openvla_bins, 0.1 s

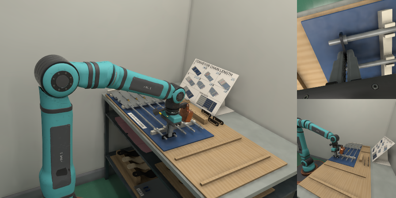R 105 177 1233, -7 91 40, -50 -38 78, 5. Camera 705, 7 -91 -40

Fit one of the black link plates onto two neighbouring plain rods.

128 128 127 128 128 128 33
